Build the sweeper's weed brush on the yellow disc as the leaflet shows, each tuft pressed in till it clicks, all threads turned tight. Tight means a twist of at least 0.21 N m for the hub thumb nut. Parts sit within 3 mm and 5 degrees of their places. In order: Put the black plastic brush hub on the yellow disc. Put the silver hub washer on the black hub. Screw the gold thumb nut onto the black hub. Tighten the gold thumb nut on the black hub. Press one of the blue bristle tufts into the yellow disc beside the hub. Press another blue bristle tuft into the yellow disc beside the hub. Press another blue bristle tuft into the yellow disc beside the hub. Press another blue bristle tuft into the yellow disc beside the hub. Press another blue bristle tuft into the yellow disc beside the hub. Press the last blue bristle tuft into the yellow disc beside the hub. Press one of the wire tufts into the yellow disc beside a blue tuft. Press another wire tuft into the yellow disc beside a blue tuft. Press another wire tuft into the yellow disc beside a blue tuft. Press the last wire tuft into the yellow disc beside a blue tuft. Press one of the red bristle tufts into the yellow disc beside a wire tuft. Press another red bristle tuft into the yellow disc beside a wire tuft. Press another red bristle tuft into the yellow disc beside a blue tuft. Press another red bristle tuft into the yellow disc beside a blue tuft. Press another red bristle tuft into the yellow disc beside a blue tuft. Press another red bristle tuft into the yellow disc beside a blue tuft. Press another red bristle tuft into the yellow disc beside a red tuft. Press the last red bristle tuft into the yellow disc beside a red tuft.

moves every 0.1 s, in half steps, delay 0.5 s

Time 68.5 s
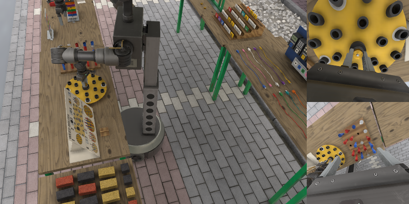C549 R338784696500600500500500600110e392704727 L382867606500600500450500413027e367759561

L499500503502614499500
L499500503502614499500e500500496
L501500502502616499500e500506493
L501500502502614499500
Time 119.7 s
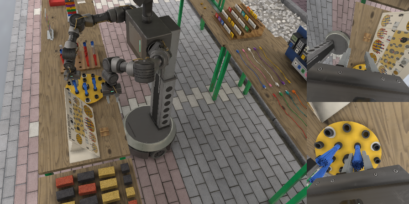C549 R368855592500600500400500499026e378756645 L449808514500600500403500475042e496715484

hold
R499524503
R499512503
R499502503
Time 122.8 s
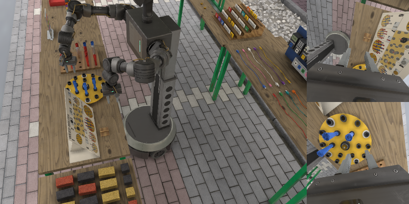C549 R359832609500600500400500499042e373740667 L449808514500600500403500475042e496714484

R445510612
R445510609e506502567
R447510608e508500563
R447508608e509502556
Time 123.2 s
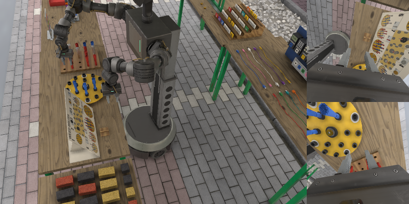C549 R349834631500600500400500499042e372740685 L449808514500600500403500475042e496715484

R447508608e509516556
R445510609e507524545
R444512610
R446520606
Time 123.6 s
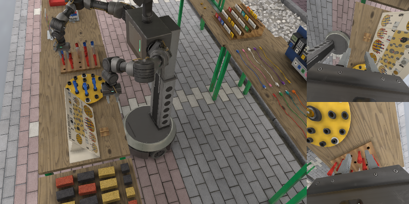C549 R340836650501600500400501499042e372741696 L449808514500600500403500475042e496715484

R451528599e500538519
R464542572e496546505
R480550543e497544495
R492542517e497528492
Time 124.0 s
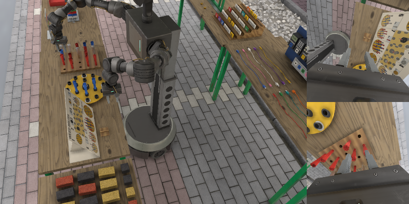C549 R328838675501600500400501499042e374745708 L449808514500600500403500475042e496715484

R498526504e500516496
R499512498e498508497
Re499504498
hold
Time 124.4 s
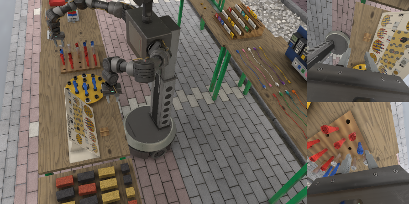C549 R319844692501600500400501499042e374753709 L449808514500600500403500475042e496715484

hold
R500530500
R502558499
R502574499
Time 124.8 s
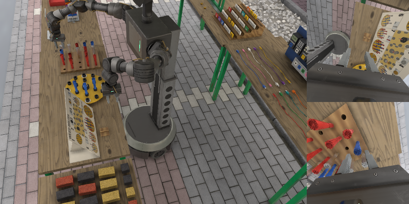C549 R319849693500600500400500499042e374755708 L449808514500600500403500475042e497714484

R499566498
R499548498
R500530500
R501512502
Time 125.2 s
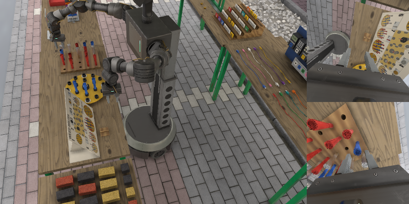C549 R319853693500600500400500499042e373759707 L449808514500600500403500475042e497715484

hold
R500500500
R499500498500500500471
hold
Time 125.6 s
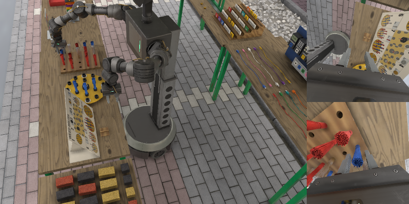C549 R319865693501600500400501499042e373766703 L449808514500600500403500475042e497715484

hold
hold
hold
hold
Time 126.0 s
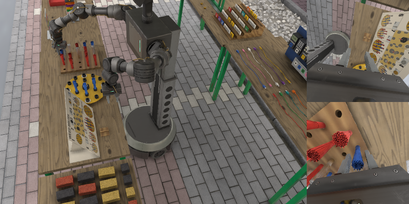C549 R319865693500600500400500499042e373767703 L449808514500600500403500475042e497715484

hold
hold
R500458500
R503416498
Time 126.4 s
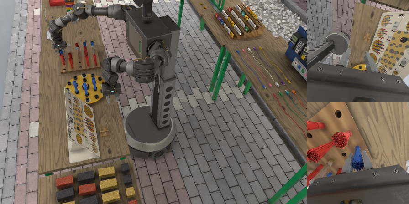C549 R319866693500600500400500499026e373767703 L449808514500600500403500475042e497715484

R510384494e506416541
R528384488e512414542
R544390475
R561404462
R577424450
R591442441
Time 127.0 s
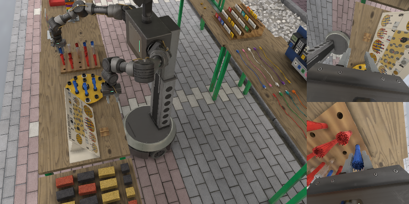C549 R318858693500600500400500499026e373761706 L449808514500600500403500475042e497715484

R597460436e515468524
R601474431e509466506
R600486426499500498500e502474492
R600496422e495486480
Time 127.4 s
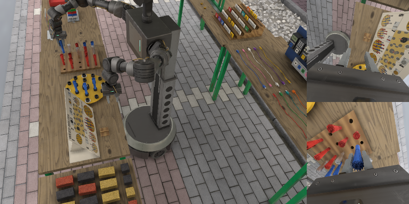C549 R328835687500600500400500499026e378744718 L449808514500600500403500475042e496714484

R598504418
R596508415
R592514413
R588514410e477500418
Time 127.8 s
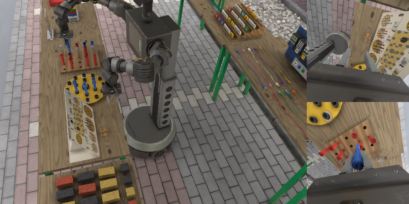C549 R346827674499600500400499499026e380738720 L449808514500600500403500475042e496714484

R586518407e477502406
R583520406e479506398
R580526406e482516391
R577530408e490520381
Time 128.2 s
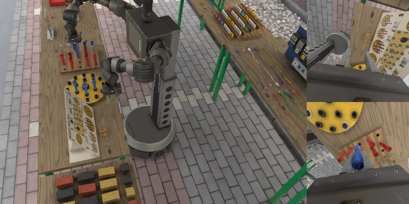C549 R363828660499600500400499499026e378737715 L449808514500600500403500475042e496714484

R572542411e494530384
R564554418e500544390
R544562442e502550419
R522562470
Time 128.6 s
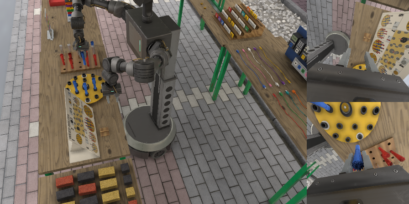C549 R381832640500600500400500499026e372739692 L449808514500600500403500475042e496714484

R506546491
R501528502
R499510503
R498504501
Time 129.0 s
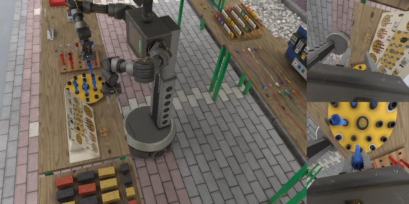C549 R395841623500600500400500499026e372746671 L449808514500600500403500475042e496714484

hold
hold
R500500500
hold
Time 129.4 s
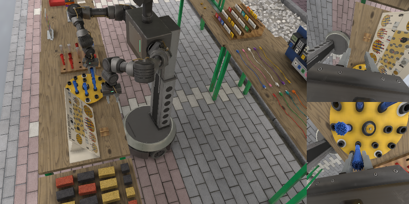C549 R396849621500600500400500499026e372752669 L449808514500600500403500475042e496714484

hold
R500504500
R499510498
R497516499
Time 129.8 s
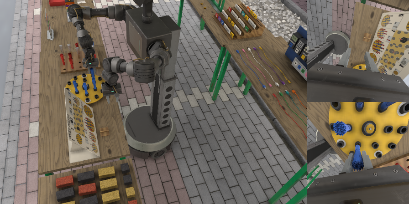C549 R396849621500600500400500499026e371752669 L449808514500600500403500475042e496714484

R497520499
R500522500
R500520500
R500512500
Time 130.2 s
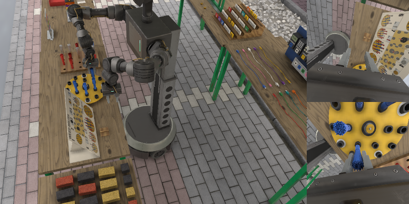C549 R396850621500600500400500499026e371753668 L449808514500600500403500475042e496714484

R501506502
hold
hold
hold
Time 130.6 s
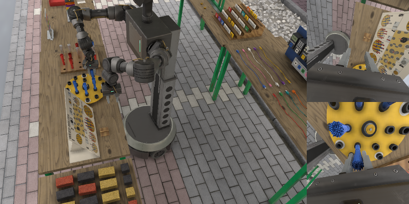C549 R396854620500600500400500499026e372756668 L449808514500600500403500475042e496714484

R500512500
R500524500
R500530500
R500532500
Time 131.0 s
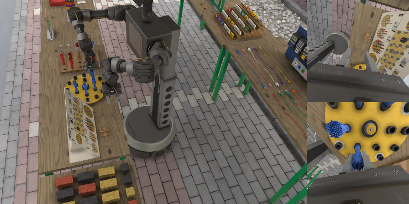C549 R396855621500600500400500499026e371757668 L449808514500600500403500475042e496714484

R498536501
hold
R498524501
R499510503
R498502501
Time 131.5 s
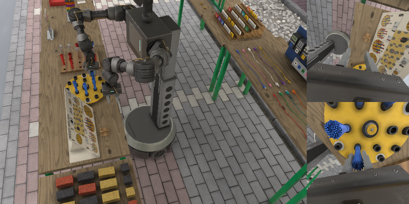C549 R396857620499600500400499499026e372758668 L449808514500600500403500475042e496714484

R498496501
R498494501
hold
hold
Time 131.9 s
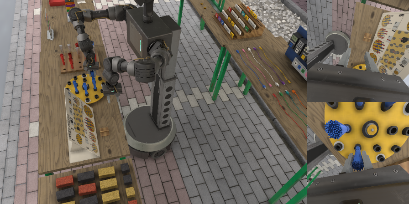C549 R396857620499600499400499499026e372759668 L449808514500600500403500475042e496715484

R498494501500500500516
hold
hold
hold
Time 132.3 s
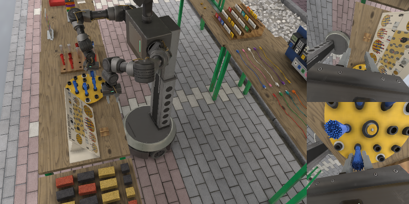C549 R396857620500600500400500499026e372759668 L449808514500600500403500475042e497714484

hold
hold
R500462500e500464500 Le500500500
R500422500e500432507
R498392504e502412518
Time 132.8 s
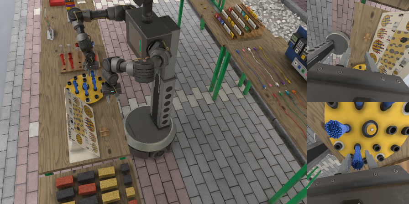C549 R396856621500600500400500499042e371758668 L449808514500600500403500475042e496714484

R498394515e505418527
R485416547
R472450581502500499500
R464482605
R462502613
